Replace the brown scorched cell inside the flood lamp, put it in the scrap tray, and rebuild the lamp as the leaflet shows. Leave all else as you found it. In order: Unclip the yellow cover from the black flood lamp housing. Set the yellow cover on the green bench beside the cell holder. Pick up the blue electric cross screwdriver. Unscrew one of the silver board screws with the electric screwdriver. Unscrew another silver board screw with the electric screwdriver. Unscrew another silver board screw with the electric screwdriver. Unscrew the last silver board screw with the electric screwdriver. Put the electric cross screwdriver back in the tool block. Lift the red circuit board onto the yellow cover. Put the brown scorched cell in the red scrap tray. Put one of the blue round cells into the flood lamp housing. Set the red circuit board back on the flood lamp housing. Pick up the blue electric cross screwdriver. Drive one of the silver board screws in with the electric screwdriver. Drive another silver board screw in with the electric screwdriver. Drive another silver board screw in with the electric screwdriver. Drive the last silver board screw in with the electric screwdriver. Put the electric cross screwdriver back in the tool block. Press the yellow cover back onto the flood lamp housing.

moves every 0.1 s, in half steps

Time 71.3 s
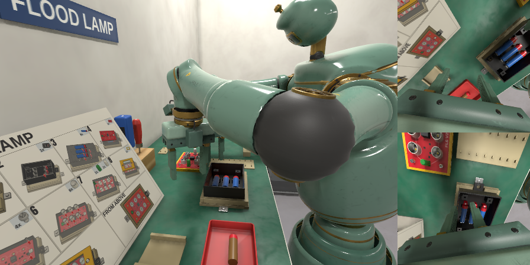C515 R510568420500600500598500520030e522522491 L490560374496600504592503539064e524515307

R477498549500462500500 L453476569503464503500
R477498549500464500500 L453476569505464505500
R476498547500464500500 L451476568505464505500
R476498547500462500500 L451476568505464503500
R477498549500462500500 L451476570505464503500
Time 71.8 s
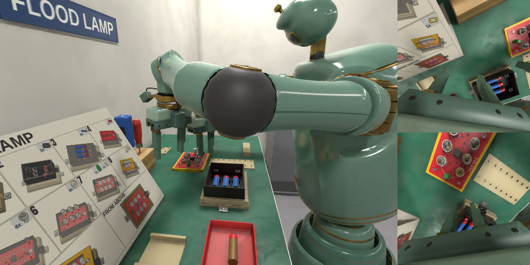C515 R502568434500600499583500556030e524518502 L475554395491600504571503570064e511509325

R477498549500462500500 L451476570505464505500
R477498549500464502500 L453476567505464505500
R476498547500464500500e511492530 L453474567505464503500
R478498546500462500500e511494528 L451476568505464503500
R478498546500462500500e513490528 L447474562505464505500
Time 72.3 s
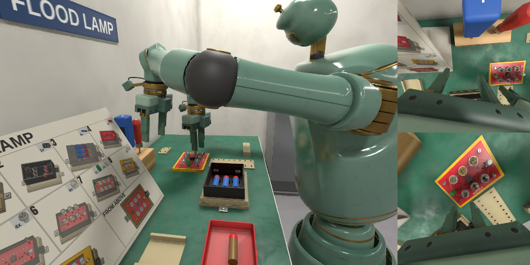C515 R496568447500600499558500582030e527515511 L461547413487599504543502590064e504502346

R477498549500462502500e513488528 L447472552505466505500
R478500546500464502500e512490526 L447470538505468503500
R479504542500464500500e509494518 L449472527505470503500
R485514532502466500500 L460478514503478503500
R491524523502470501500 L476486504501488504500
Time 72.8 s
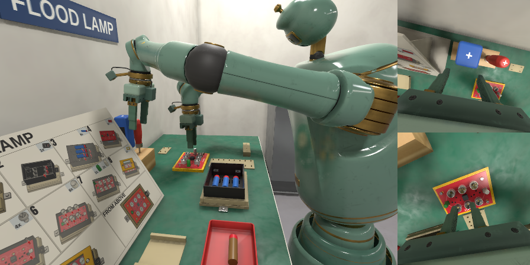C515 R491570458500600500528500596030e530513517 L449541421484599502519501598064e503498364

R495524512500478502500 L490492500
R499520504500486500500
hold
R502502500500498500500
hold
hold
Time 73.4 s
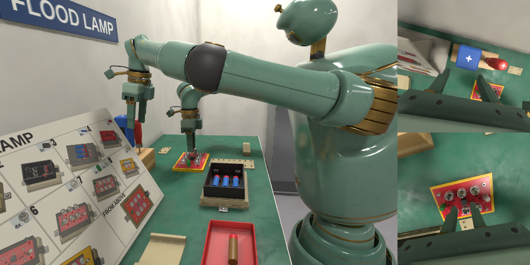C515 R490573459500600500518500598030e530515518 L448540422483598503518501598064e504498365

R502512500
R502524500
R502536500
R502542501
R502534501
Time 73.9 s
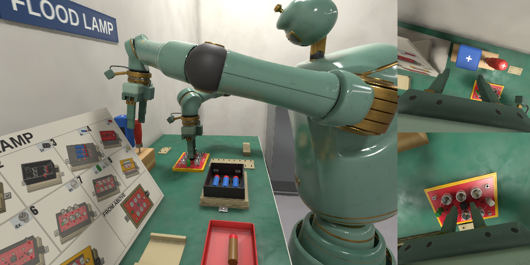C515 R490581459500600500519500598030e530519518 L448540421483598503518501598064e504498365

R500520500
hold
R502500500
R502500500500500500470
hold
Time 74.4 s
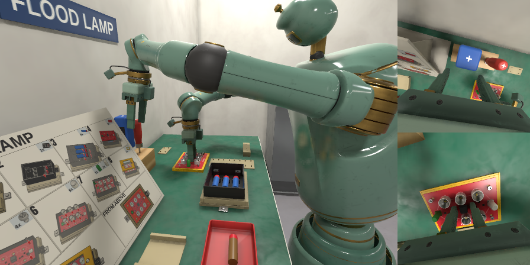C515 R490584459500600500519500598030e530520518 L448540421483598503518501598064e504498365

hold
hold
hold
hold
R500484500
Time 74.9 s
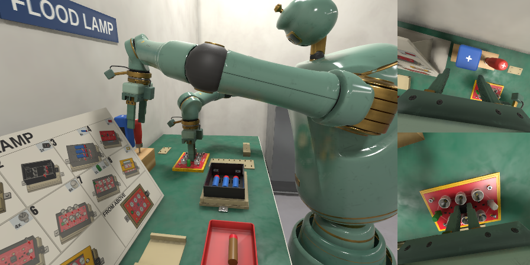C515 R490583459500600500519500598015e530520518 L448540421483598503518501598064e504498365

R501466498
R504440491
R510424481
R517432461
R527452440
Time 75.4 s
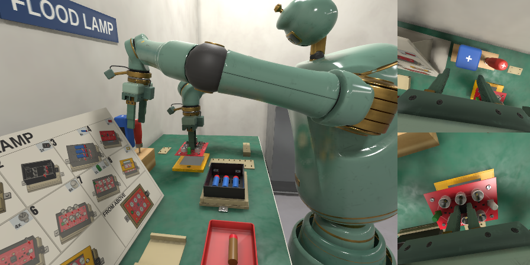C515 R492569455500600500519500598015e529512516 L448540422483598503518501598064e504498365

R534474420e480496451
R541490406
R544498401
R544500401
R542500401
